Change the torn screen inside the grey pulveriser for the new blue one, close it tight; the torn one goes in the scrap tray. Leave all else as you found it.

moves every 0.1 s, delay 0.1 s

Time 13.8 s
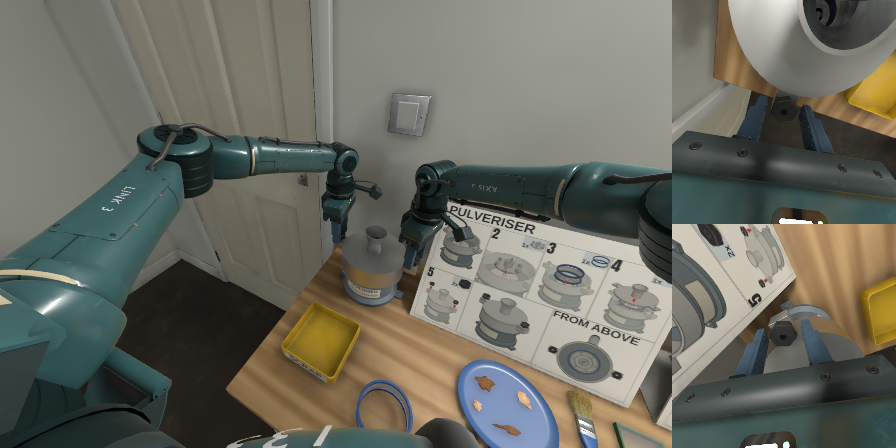C536 R548605354500600500417500444043e575527287 L502606377500600500455500411042e444533333

R500500500500555500500 L500499500500528500500
R500501500500554500500 L500500500500528500500
R500500500499554500500e499501500 L499500500500529500500
R500500500500554501500 L500500500500529500500
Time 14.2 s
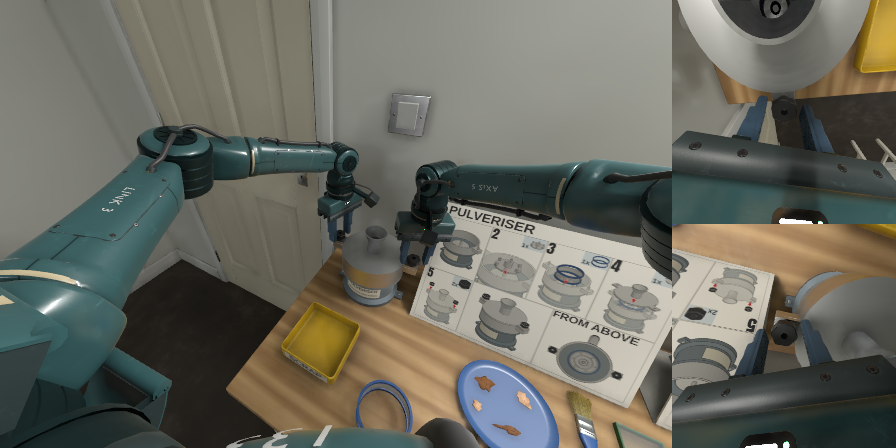C536 R548605354500600500403500524043e574527288 L502606377500600500421500439042e443534333

R500500500500555501500e502501500 L500500500500528500500
R500499500499555500500 L500500500500528500500
R500500500499554500500 L500500501501529500500e500499500
R500500500500554500500e502502500 L500500501501529500500
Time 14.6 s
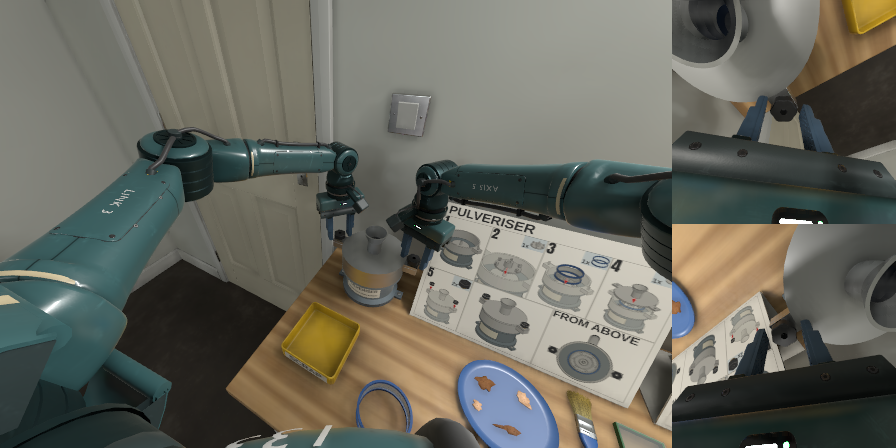C536 R548604354500600500462500593043e574526288 L502606378500600500401500484042e443535333

R500500500500551500500 L501500500500526500500
R501500500500532500500 L500500500500516500500
hold
hold
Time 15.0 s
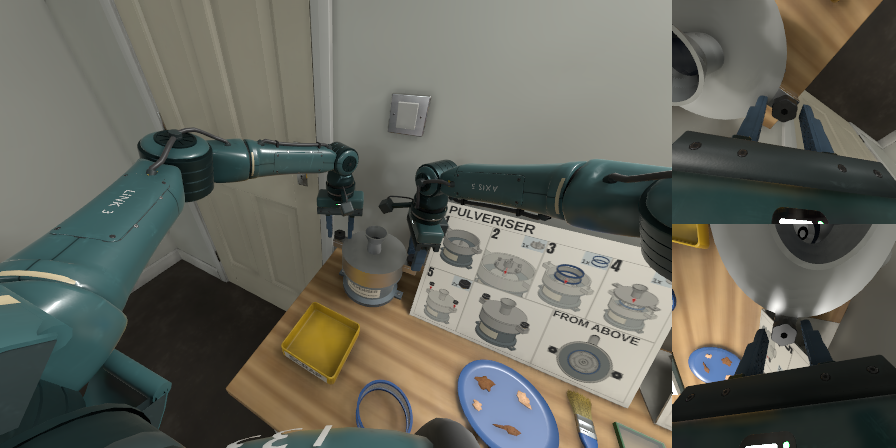C536 R548604354500600500510500599043e575527288 L502606378500600500400500510042e443535333

R500500500500500501460 L500500500500500500460
R500500500500500501460 L500500500500500500460
R500501500500500500460 L500500500500500500460
hold
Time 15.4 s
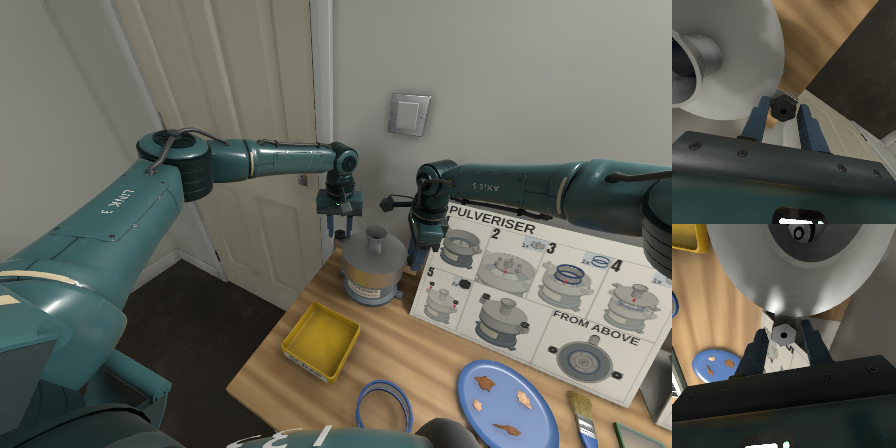C536 R548604354500600500510500599043e575527288 L502606378500600501401500510029e443535333

hold
hold
R500500500500500500464
hold
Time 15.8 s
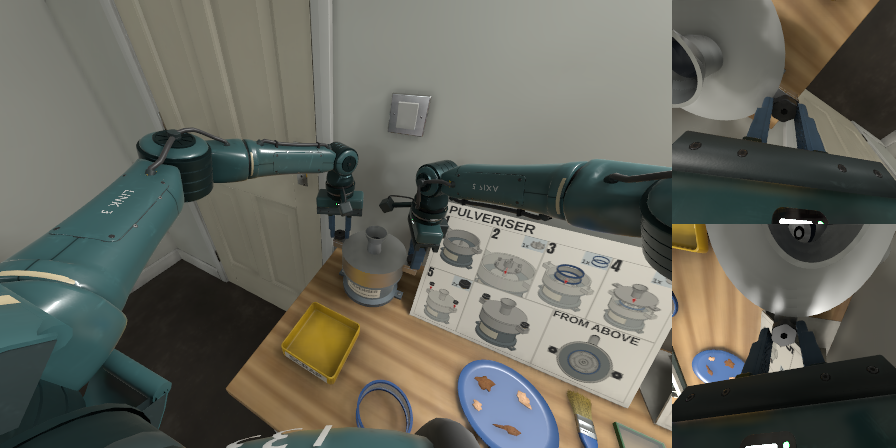C536 R548605354500600500510500599029e575527288 L502606378500600501401500510028e443535333

hold
hold
R500499500500478500500 L500500500500479500500
R500499500500457500500 L500500500499458500500e503496500
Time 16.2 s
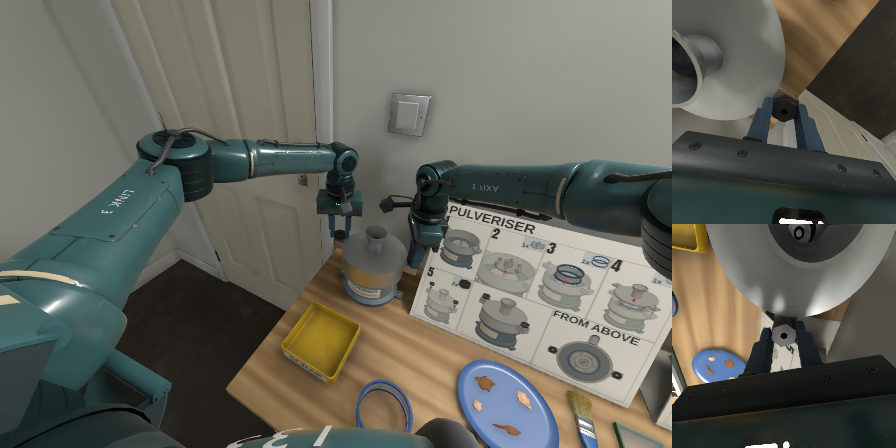C536 R548605354500600500497500600028e575527288 L502606378500600501400500497028e443535333

R499499500500450499500 L500500500499452500500
R499499500500450499500 L500500500500452500500
R499499500501450500500 L500500500500451500500
R499499499501449500500 L500500500499451500500e502495499
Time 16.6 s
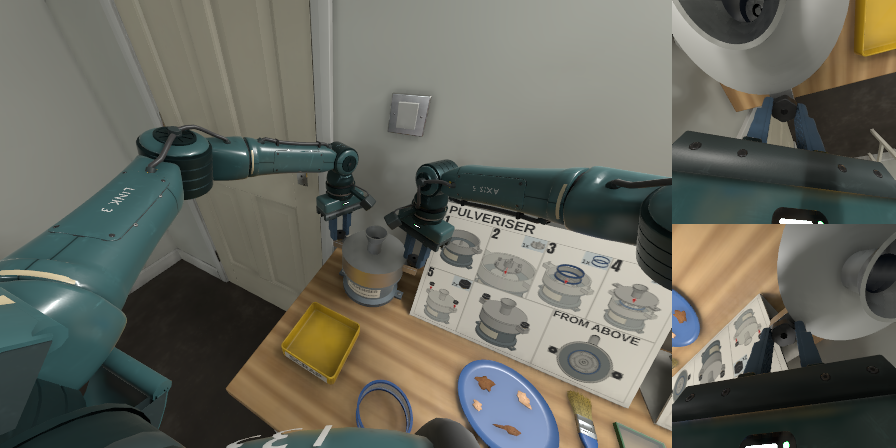C536 R548605354500600500428500570028e577530288 L502606378499600500428500430028e443534333

R499499499501449500500 L500500500499452500500
R499499499501450500500 L500500500500451500500
R499499499501450500500 L500500500500451500500
R499499499501449500500 L500500500500452500500e502497500
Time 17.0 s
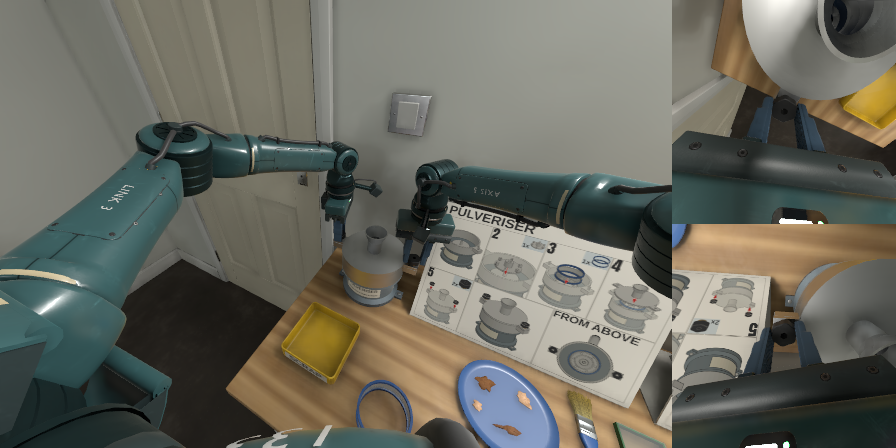C536 R548605354500600500400500500028e578532288 L502606377499600500495500400028e444533333

R500499499501449500500 L501500500500451499500
R500499499501450500500 L501500500500451499500e503494500
R500499499501450500500 L501500500500452499500
R500499500501449500500 L500500501500451499500
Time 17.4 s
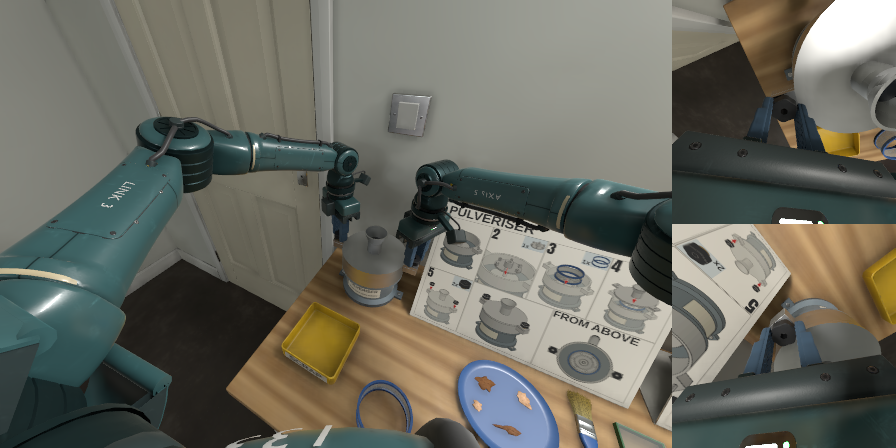C536 R548605354500600500428500430028e579534287 L502606377499600500564500423028e445531333

R500499500501449500500 L500500501500451499500
R500499500501450499500e501499500 L500500501500451499500e502495499
R500499500501450499500 L500500501500451499500
R500499500501450500500 L500500501500451499500
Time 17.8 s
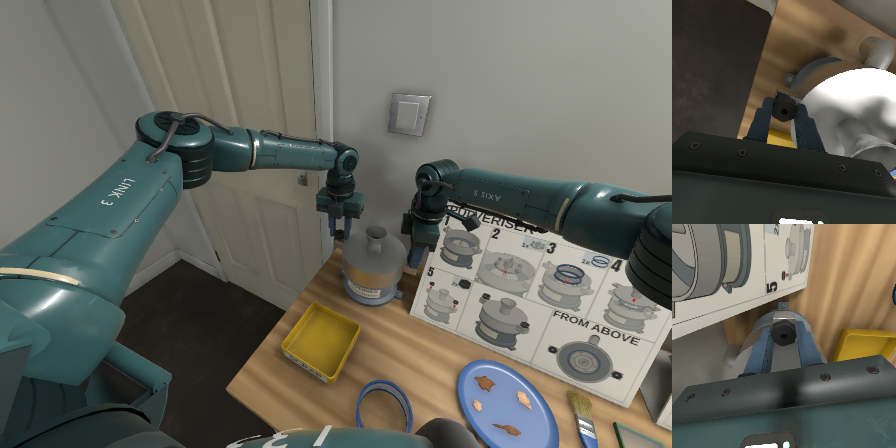C536 R548604354500600499498499400028e579535288 L502605377500600500599500487028e446529333

R500499500501450500500 L500500501500452499500e501494499
R500499500501449500500 L500500501500452499500
R500499500502449500500 L500500501500451499500
R500499500502450500500 L500500501500451499500
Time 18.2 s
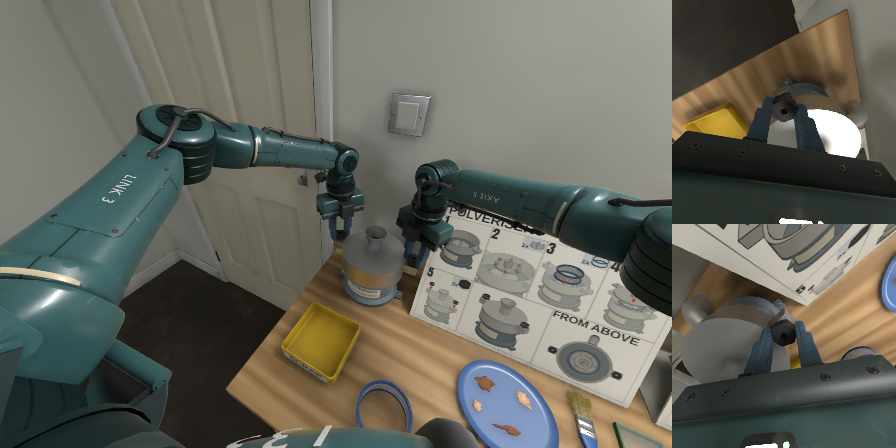C536 R548605354500600499575499434028e579537288 L502606377500600500576500565028e447527332

R500499500501450500500 L500500501500451499500
R500499500501449500500 L499500501500451499500
R500499500501450500500 L499500501500451499500
R500499500501453500500 L499500501500455500500
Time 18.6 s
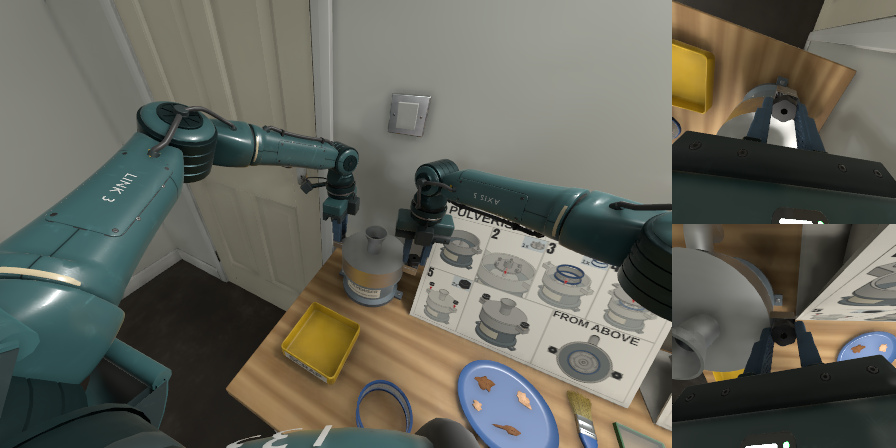C536 R548605354500600499600500495028e580538287 L502606377500600500520500598028e447526332

R500499500501471500500 L499500500500472500500
R499499500501490501500
hold
hold
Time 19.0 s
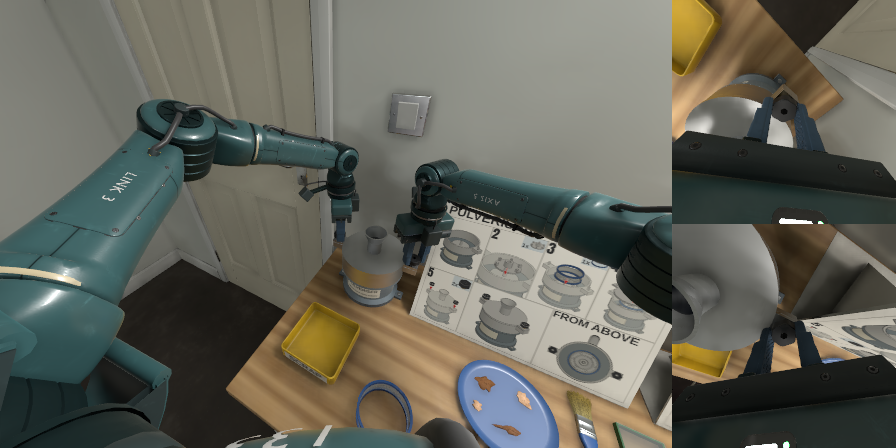C536 R548605354500600499598500521028e580539287 L502606377500600500496500600028e447526332

R499499500501501500520 L499500500500501500520
R499499500501503500500 L499500500500503500500
R500499500501506501500 L500500500500506500500
R501500501500513501500 L501500500500512500500
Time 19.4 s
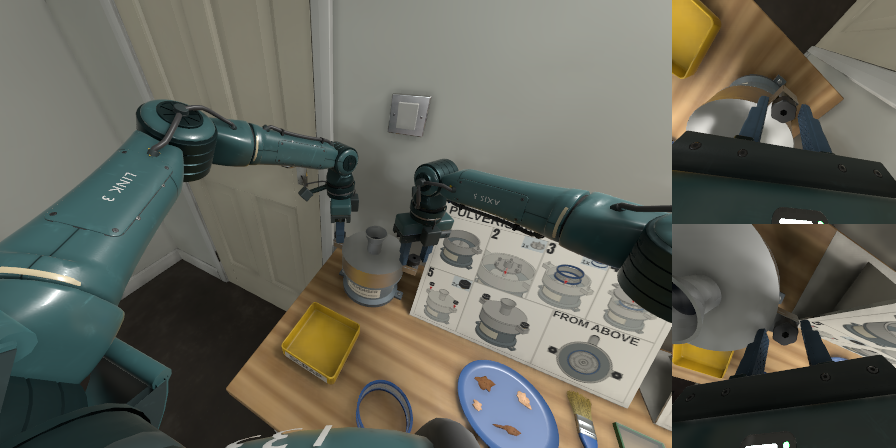C536 R548604354500600500599500516048e581538287 L502606378500600500500500600048e447526332

R500500500500530500500 L501500500501530500500
R500501500500546500500e499495500 L499500500500546500500e497503500
R500500500500552501500 L500500500500552500500
R500500500500553501500 L501500500500554500500
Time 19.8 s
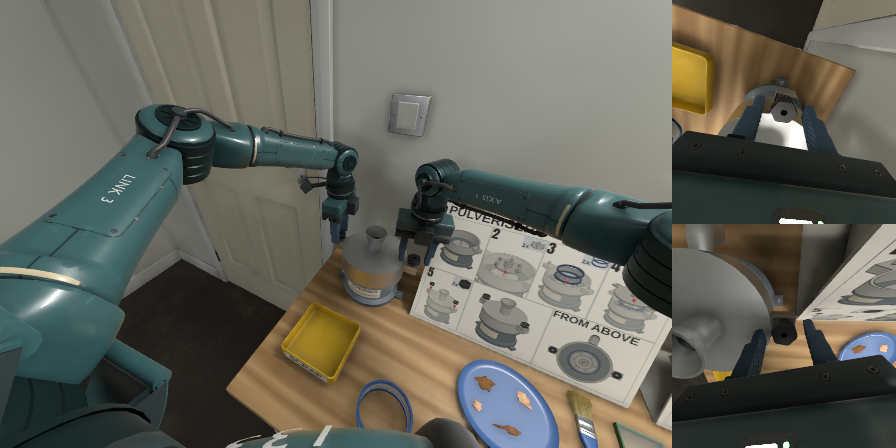C536 R548604354500600500590500457048e580537287 L502605378500600500557500582048e446528332

R501500500499554500500 L500500499500554500500e498504501
R500500500499554500500 L499500500500554500500
R500500500500554501500 L500500500500554500500
R500500500500554501500 L500500500500554500500e499505501
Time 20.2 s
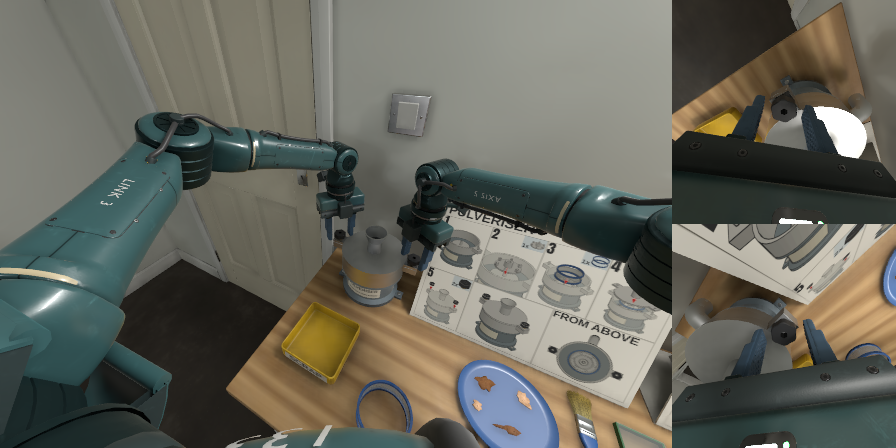C536 R548604354500600500519500402048e580536287 L502606377500600500600500503048e445531333

R500500500500554500500 L500500500500554500500
R500500500499554500500 L500500500500554500500e500501500
R500500500499554501500 L500500500500554500500
R501500500500554500500 L500500500501554500500
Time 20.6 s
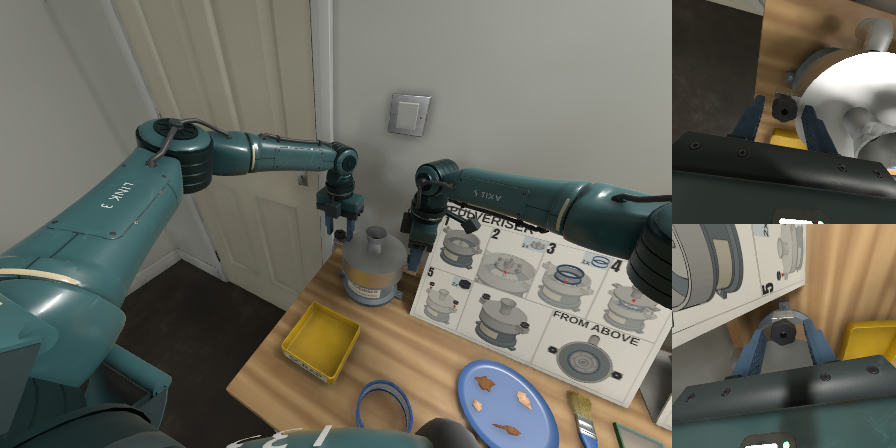C536 R548604354500600500449500414048e579535287 L502605377500600500576500436048e444532333

R500500500500554500500e498494500 L500501500500554500500
R499500500500554500500 L500500500500554500500
R500500500500554501500 L500499500501554500500e498502500
R500500500500554501500 L499500500501554500500
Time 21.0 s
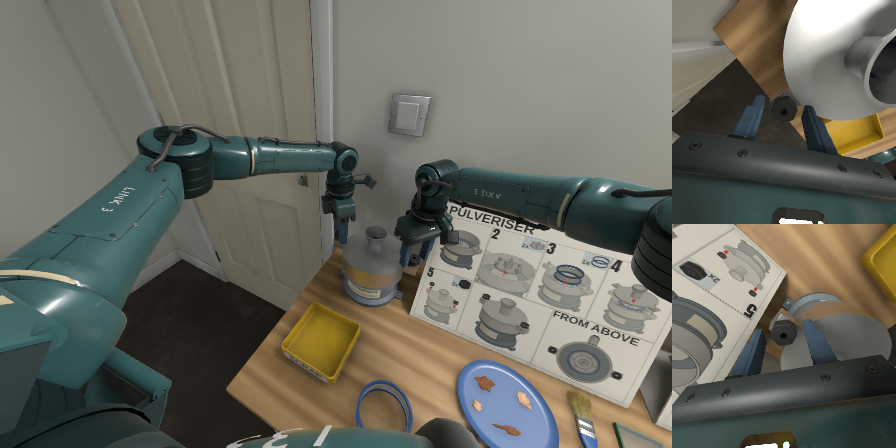C536 R548604354500600500402500479048e579532287 L502606377500600500504500400048e443534333

R500500500499554500500 L500500500500554500500e500501500
R500500500499554500500 L500501500500554501500
R500500500500554500500e496492500 L500500501501554500500
R500500500500554500500 L500500500500554500500
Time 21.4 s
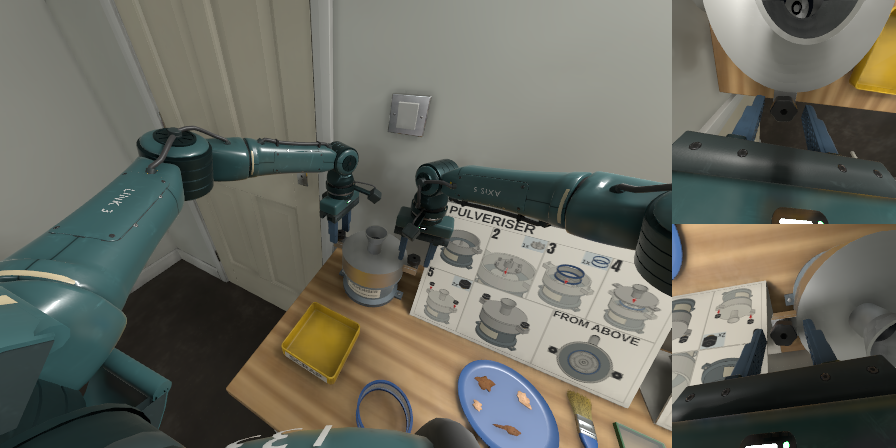C536 R548604354500600500419500558048e577530288 L502606377500600500429500430048e443535333

R500500500500554501500 L500499500500554500500e500501500
R500500500500554501500 L500500500500554500500
R501500500499554500500 L500500500500554500500
R500500500499554500500 L500500500501554500500e498502500
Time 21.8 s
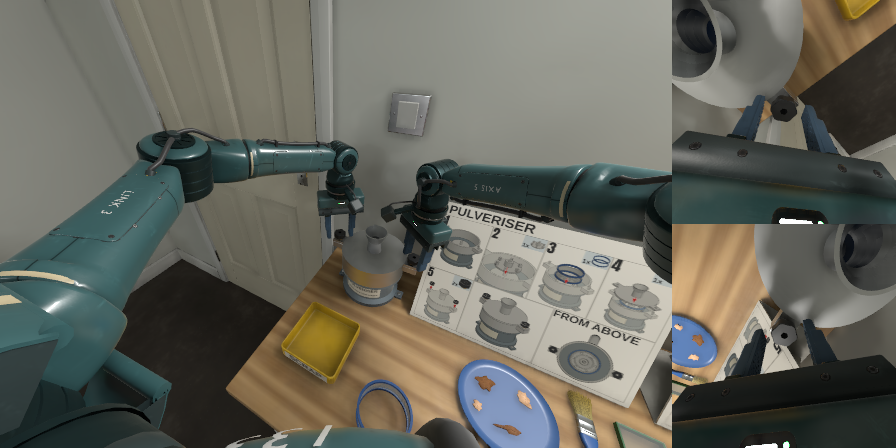C536 R548604354500600500498500600048e576528288 L502605378500600500401500515048e443536333

R500500500499554500500 L500501500501554500500
R500500500500550501460 L500500500500550500460
R500500500500530501460 L500500500500530500460e500500500
R500500500500508500460 L500500500500508500460
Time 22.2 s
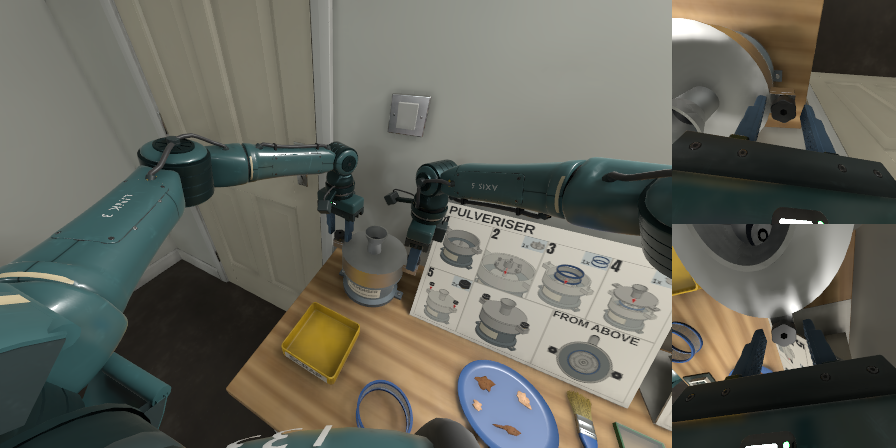C536 R548604354500600500553500585034e574526288 L502605377500600500425500567031e442537333

R500500500500496500461 L500500500500496500464
R500500500500487500500 L500499501500487500500
R500500500500470500500 L500499501500470500500
R500499500500454500500 L500499501500454500500e502495500
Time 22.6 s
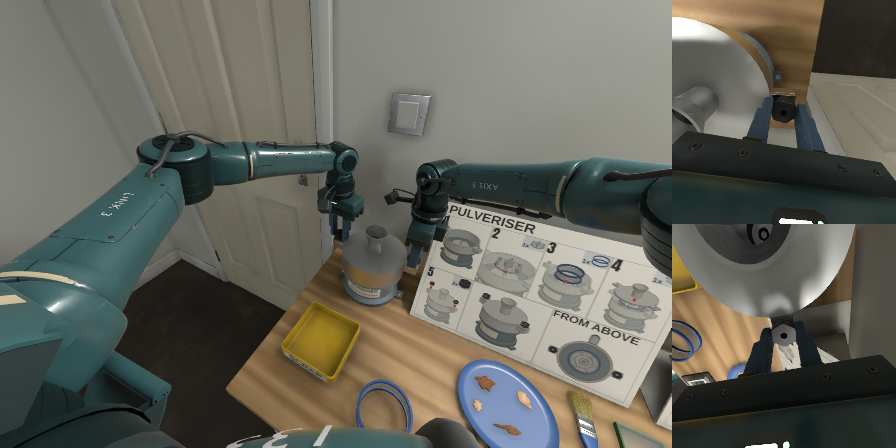C536 R548604354500600500522500597028e575527288 L502605377500600500408500539028e442537333

R500499500500447499500 L500499501500447500500
R500499500501446499500 L500499501500445500500
R500499500501446500500 L499499501500445500500
R500499500501446500500e502501500 L499499501500445500500e501496500
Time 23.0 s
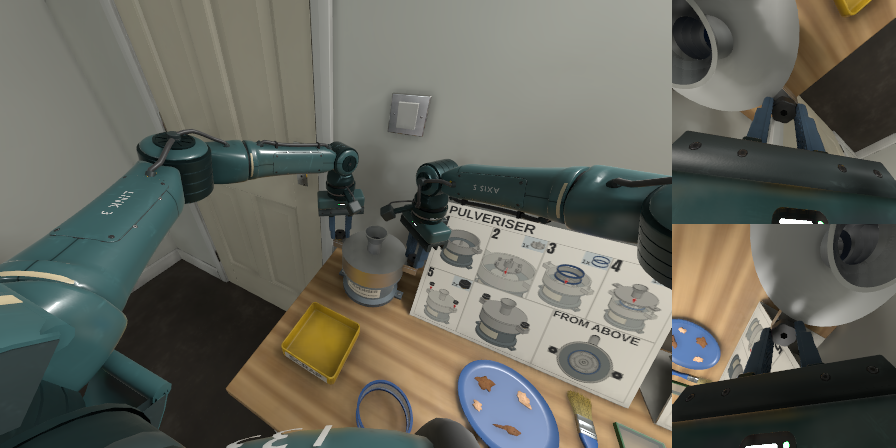C536 R548604354500600499452501588028e576530288 L502606377500600500405500469028e443536333

R500499500501446500500 L499499501500445500500
R500499500501446500500 L499499501500445500500
R500499500502446500500 L499499501500445500500e502496500
R500499500502446500500 L499499500500444499500
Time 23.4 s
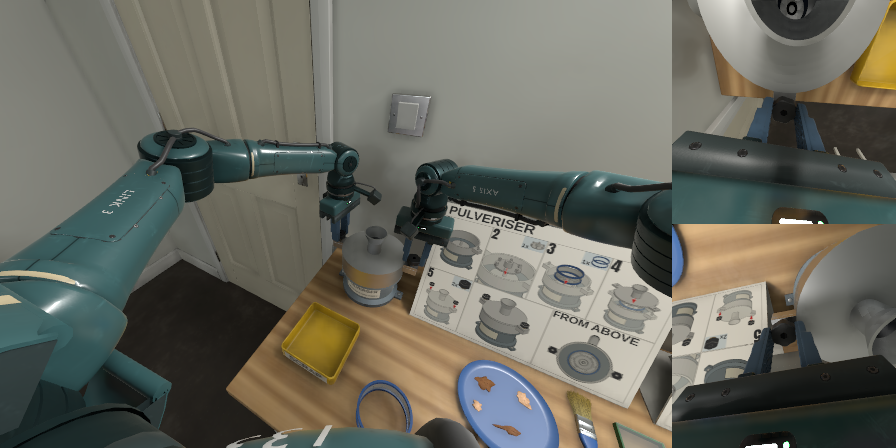C536 R548604354500600499403500525028e577531288 L502606377499600500459500409028e444535333

R500499500501446500500 L499499500500444499500e500496500
R500499500501446500500 L499499500500445500500
R500499500501445500500 L499499500500445500500e501497500
R500499500501445500500 L499499500500445499500
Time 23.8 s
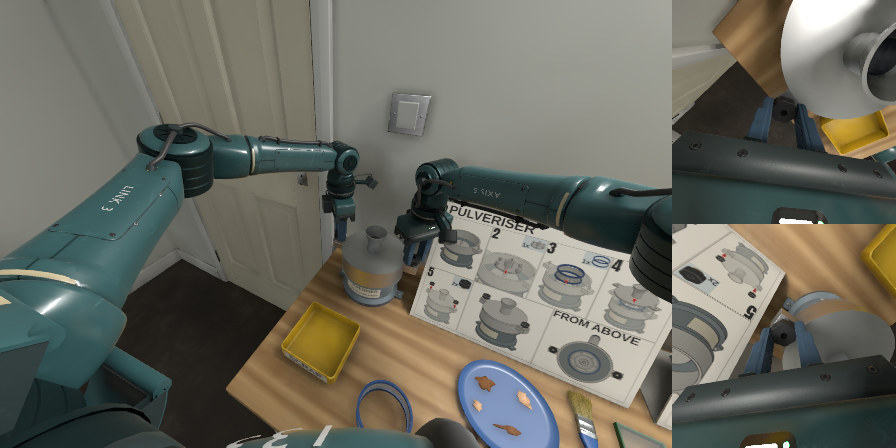C536 R548604354500600499423500436028e578534287 L502606377500600500550500413028e444533333

R500499500501446500500 L499499500500446499500e500496500
R500499500501446500500 L499499499500446499500
R500499500502446500500 L499499499499446499500e501495500
R500499500502446500500 L499499499499446499500
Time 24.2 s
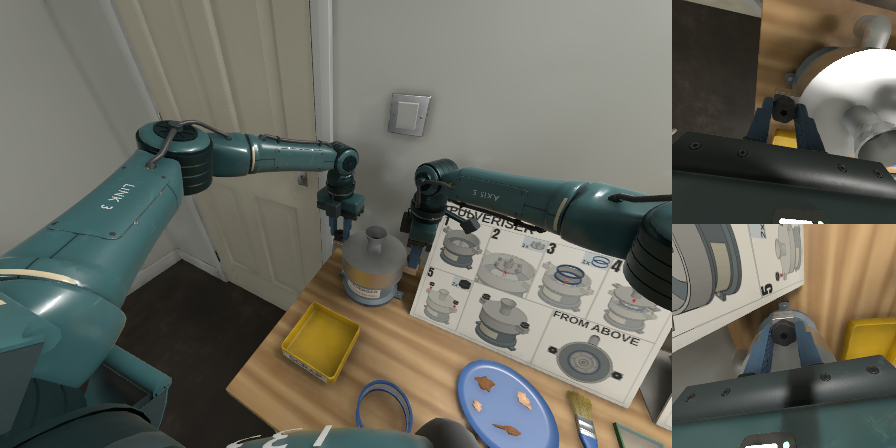C536 R548604354500600499495499400028e579535287 L502606377500600500598500478028e444531333

R500499500501446500500 L499500499500446499500e501495500
R500499500501446500500 L500500499500446499500
R500499500501446500500 L500500499500445499500
R500499500501446500500 L500500499500445499500e501494499
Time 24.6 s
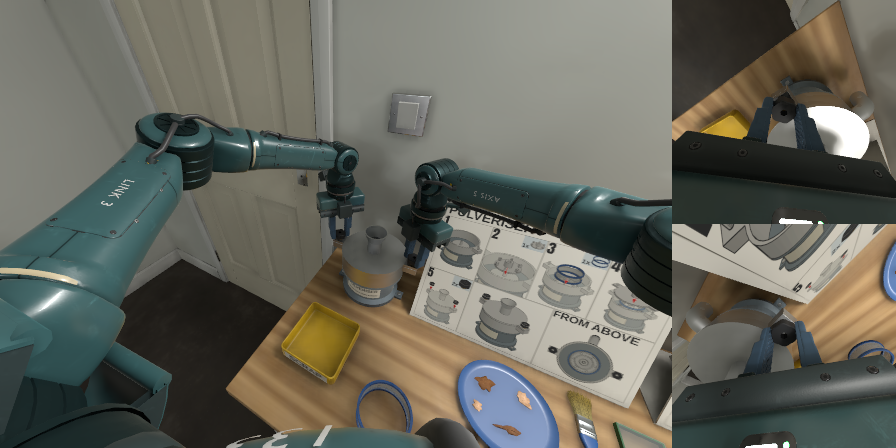C536 R548604354500600499562499422028e579537287 L502605378499600500587500549028e445530332

R500499500501446500500 L500500499500446499500
R500499500502446501500e503499500 L500500499500446499500
R500499501502446501500 L500500499500446499500e502493499
R500499501501450500500 L500500500500450499500
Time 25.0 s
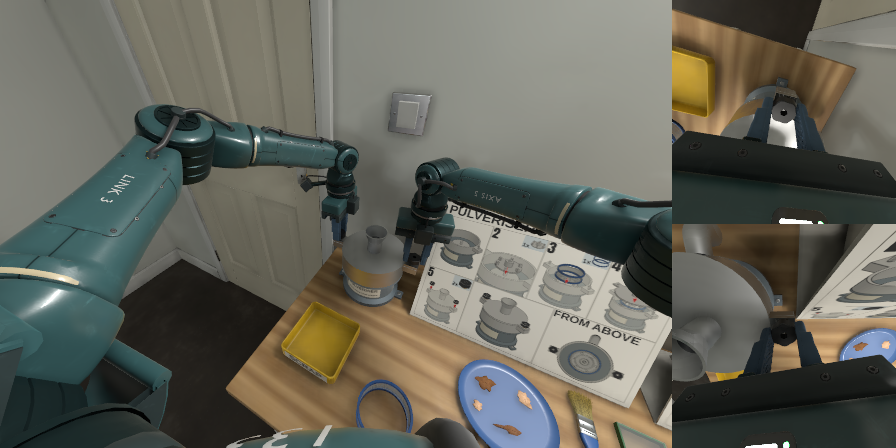C536 R548604354500600499600500493028e580537287 L502605377500600500523500597028e447526332

R500499501501469500500 L500500500500469499500
R500499501501489500500 L500500500500489499500
hold
hold
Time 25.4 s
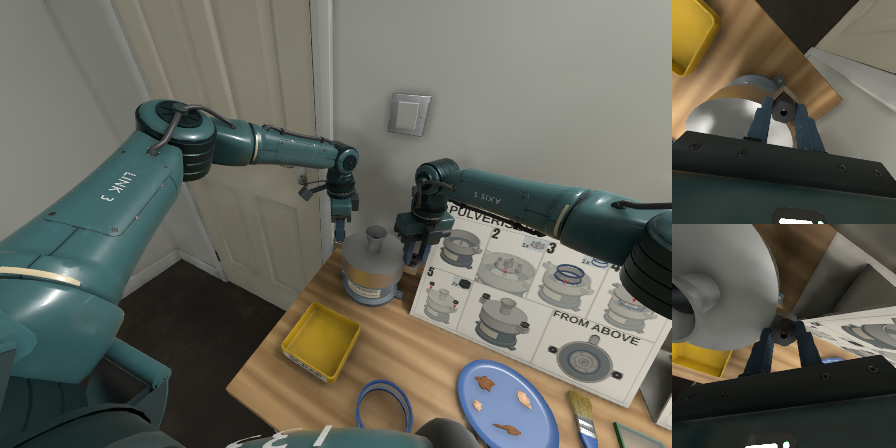C536 R548604354500600499598500521028e580538287 L502605377500600500495500600028e447526332

R500499500501501500520 L500500500500501499520
R500499500501503501500 L500500500500503499500
R500499500501506501500 L500500500500507499500
R499500500500513500500 L501500500500513500500
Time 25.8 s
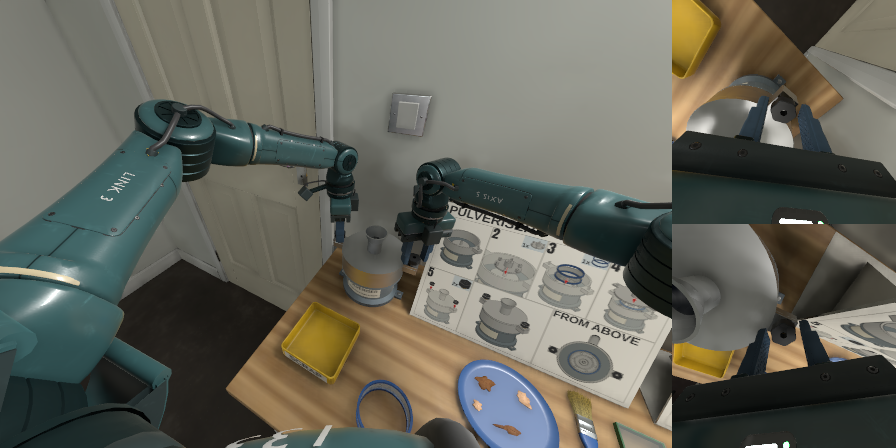C536 R548604354500600500599500516048e581537287 L502605378500600500501500600048e446526332

R499501500499529500500 L500500500500529500500
R500501500499545500500 L500500500500545500500e498502500
R500500500500553500500 L500500500500552500500
R500499500500554500500 L501499500500554500500
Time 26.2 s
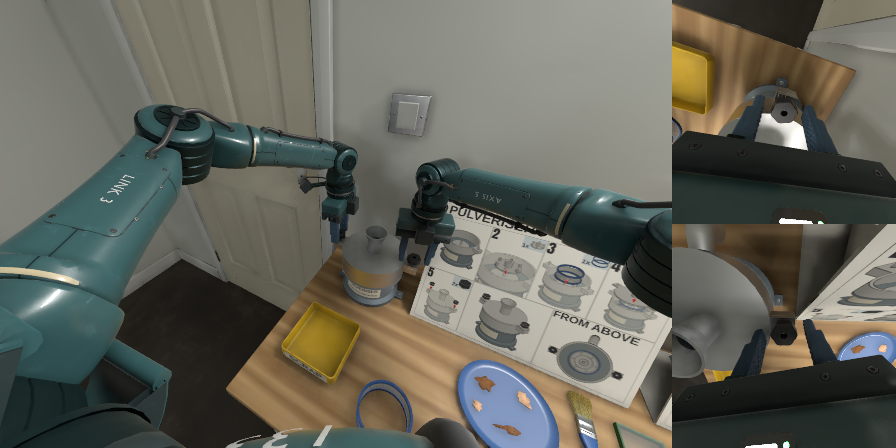C536 R548604354500600500590500457048e580537287 L502605377500600500557500582048e446528332

R500500500500554501500 L500500500500554500500e497504500
R500500500500554501500 L499500500500554500500
R501500500499554500500 L500500500500554500500
R500500500499554500500 L500500500500554500500e498504500
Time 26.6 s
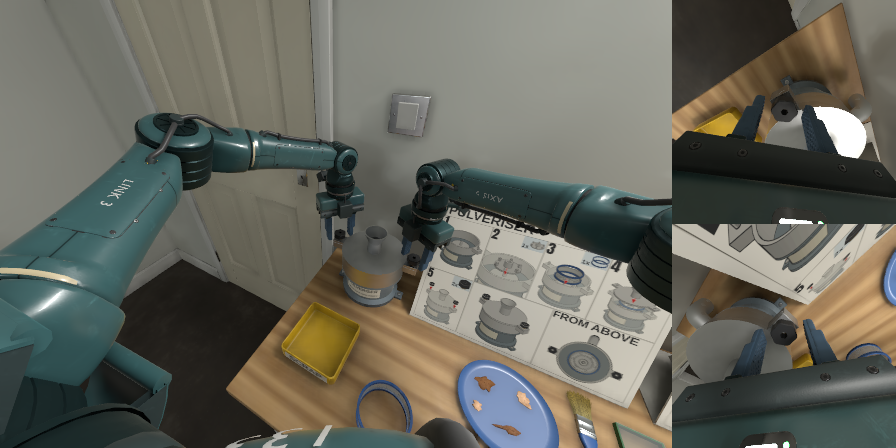C536 R548604354500600500529500404048e580536288 L502605377500600500599500513048e445531333

R499500500500554500500 L500500500501554500500
R500500500500554501500 L500499500501554500500e498502500
R500500500500554501500 L500500500500554500500
R501500500500554500500 L500500500500554500500
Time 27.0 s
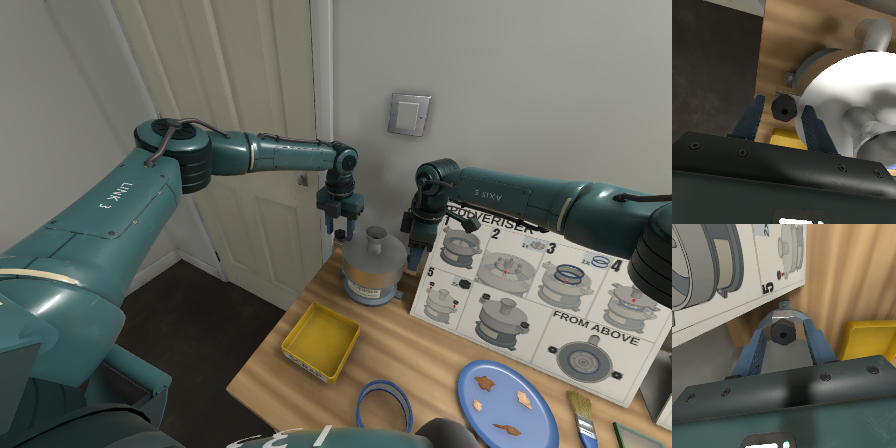C536 R548604354500600500449500414048e579534287 L502605377500600500577500436048e444532333

R500500500499554500500e497493500 L500501500500554500500e500503500
R500500500499554501500 L500500500500554500500
R500500500500554500500 L500500500501554500500
R500500500500554500500 L499501500501554501500e499502500
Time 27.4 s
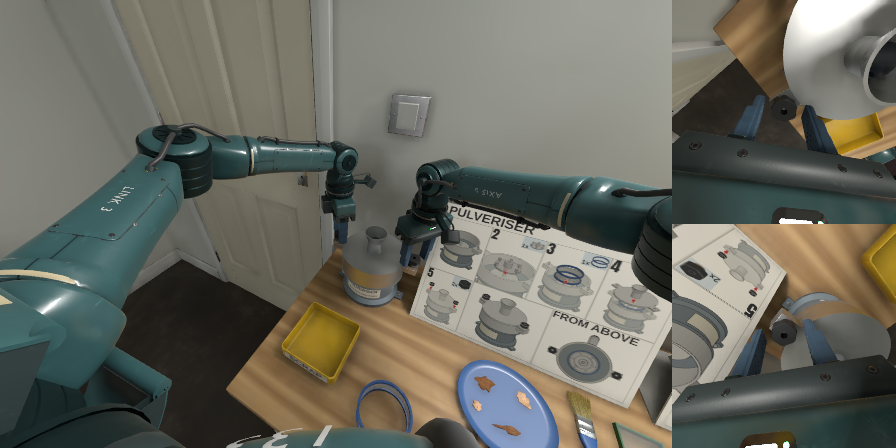C536 R548604354500600500402500479048e578532288 L502606377500600500504500400048e443534333

R499500500500554500500 L500500500500554501500
R500500500499554501500 L501499500500554500500
R500500500499554501500 L500500500500554500500e499502500
R500500500500554500500 L499500500500554500500
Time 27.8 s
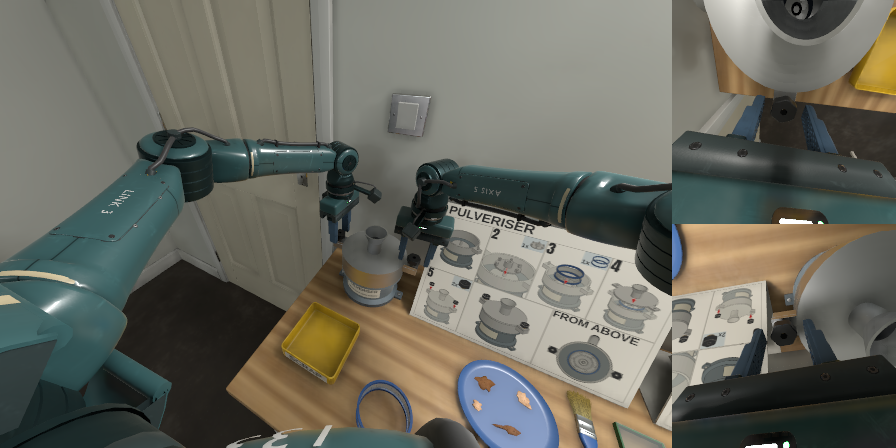C536 R548604354500600500419500558048e577531288 L502605377500600500429500429048e443535333

R500500500500554500500 L500500500500554500500e500501500
R500500500499554500500 L500500500500554500500
R500500500499554500500e494493500 L501500500501554500500
R500500500500554500500 L500500500501554500500
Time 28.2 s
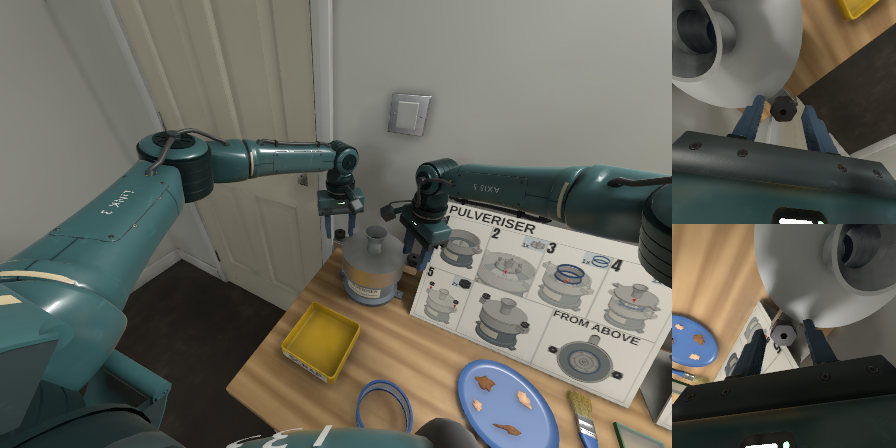C536 R548604354500600500488500599048e575528288 L502605377500600500400500505048e443536333

R500500500500554500500 L500500500500554500500e500500500
R500500500500550501460 L500500500500550500460
R500500500500530501460 L500500501500530500460
R500500500500508500460 L500500500500508500460
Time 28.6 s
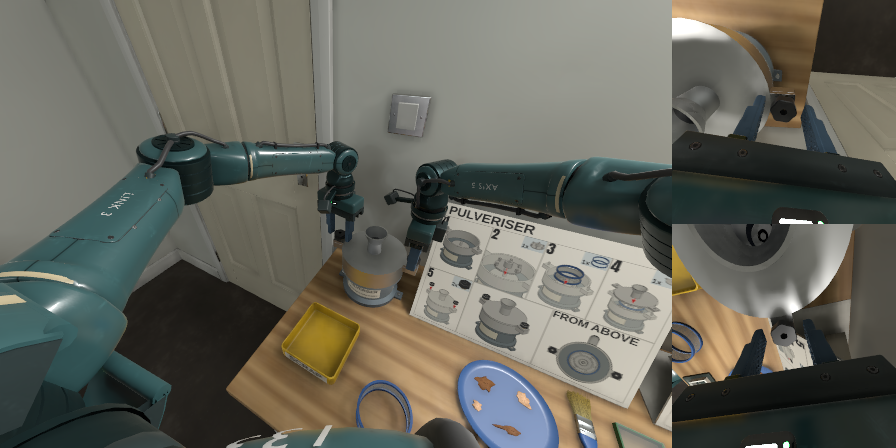C536 R548604354500600500553500585048e574526288 L502606378500600500425500566033e442537333

R500500500500496500500 L500500500500496500462
R500500500500487500500 L500500501500487500500
R500500500500470500460 L500500501500470500500
R500500500500454500500 L500500501500454500500e500497499
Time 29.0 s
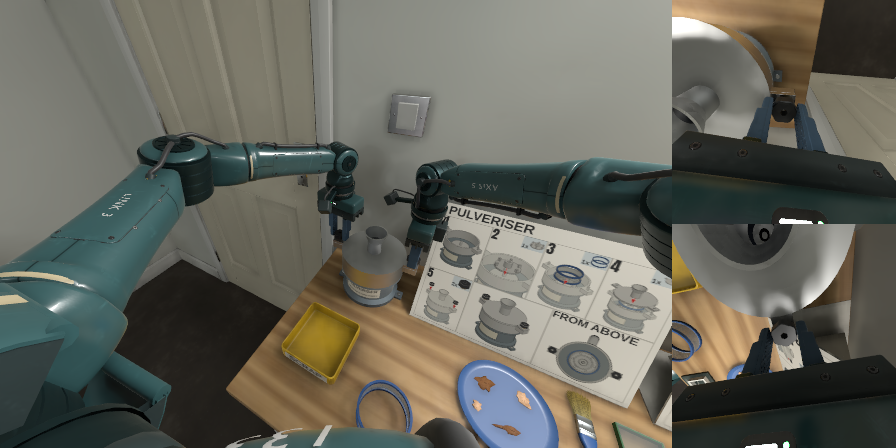C536 R548604354500600500531500595030e575527288 L502606377500600500412500547028e442537333

R500500500500447499500 L500500501500447500500
R500500500500446499500 L499500501500445500500
R500500500500446500500 L499500501500445500500e500495499
R500499500500446500500 L499500501500445500500
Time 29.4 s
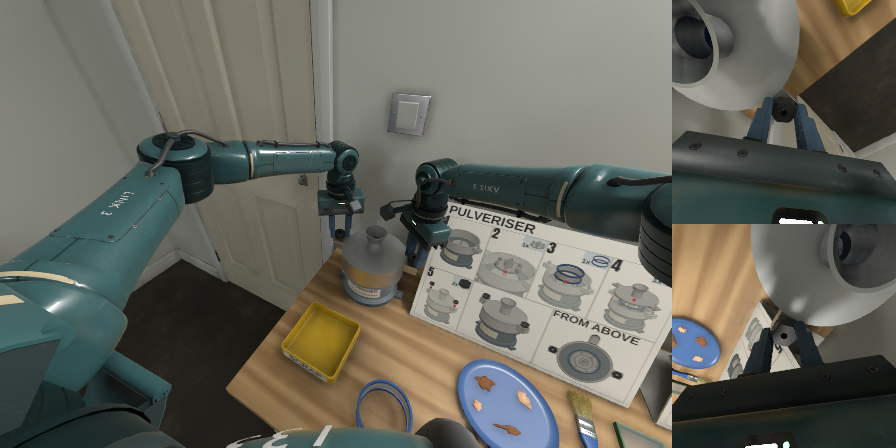C536 R548604354500600500452500588029e576529288 L502605377500600500405500468028e443535333

R500499500501446500500 L499500501500445500500
R500499500501446500500 L499500500500445500500e501496500
R500499500501446500500 L499500500500445499500
R500499500501446500500 L499500500500445499500
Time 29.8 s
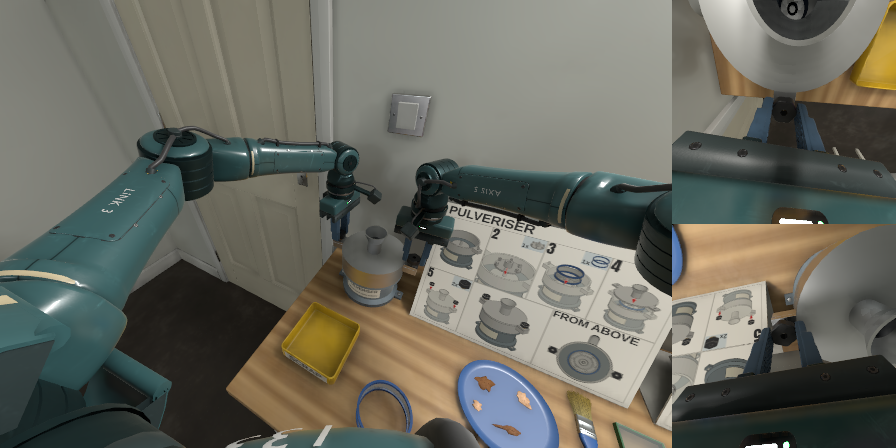C536 R548604354500600500401500514029e578532287 L502606377500600500469500405028e443534333

R500499500501446500500 L499500500500445500500e500496499
R500499500500446499500 L499500500500445500500
R500499500500446499500e499501500 L499500500500445500500
R500499500501446500500 L499500500500446500500
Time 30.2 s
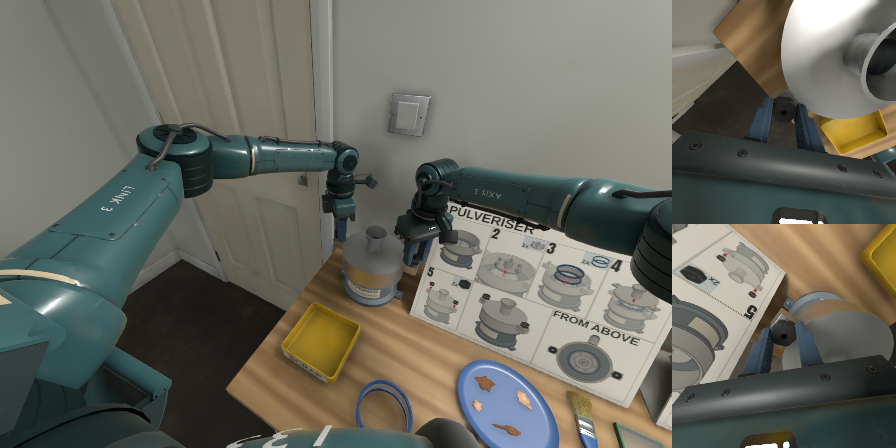C536 R548604354500600500417500445029e578533287 L502605377500600500541500409028e444533333

R500499500501446500500 L499500500500446500500e501494499
R500499500500446500500 L499500499500446499500
R500499500501446500500 L499500499500446499500
R500499500501446499500 L499500499499446500500e501495499
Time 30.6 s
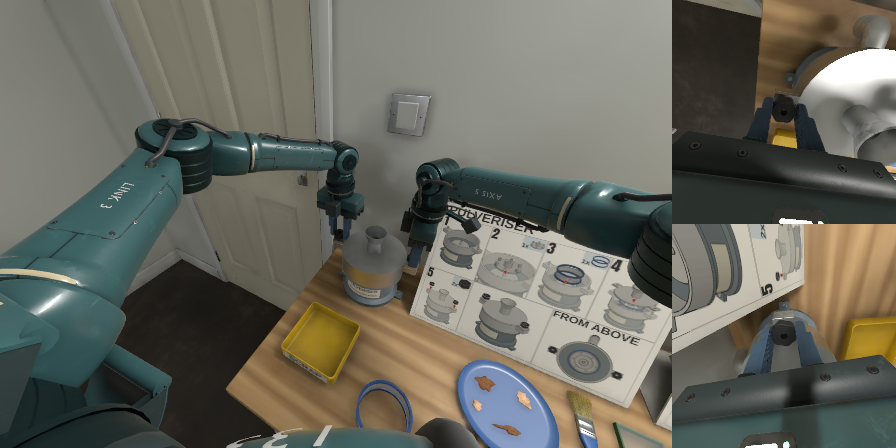C536 R548604354500600500484500401028e579535287 L502605377500600500595500468028e444531333

R500499500501446499500 L499500499499446499500
R499499500501446500500 L499500499500446499500
R499499500501446500500 L499500499500446499500e501495500
R499499500501446500500 L500500499500446499500
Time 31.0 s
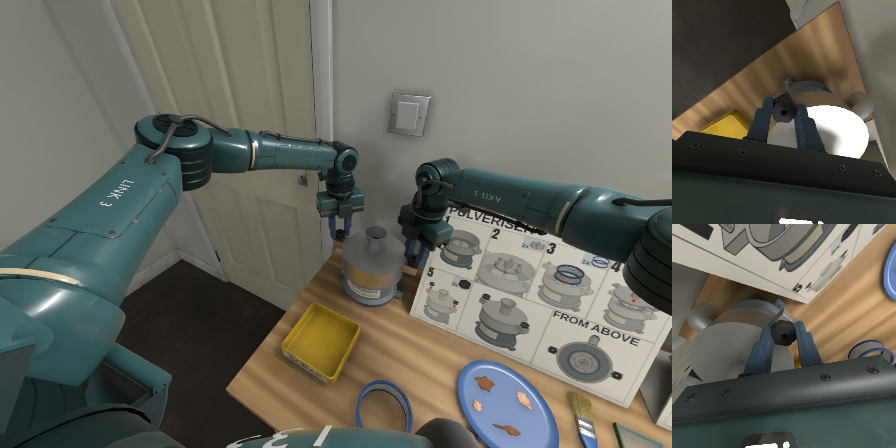C536 R548604354500600499562499422028e580537287 L502605377500600500587500548028e445529332

R500499500501446500500 L500500499500446499500
R499499500501445500500 L500500499500446499500e502493499
R499499500501445500500 L500500499500446499500
R499499500501450500500 L500500499500449499500
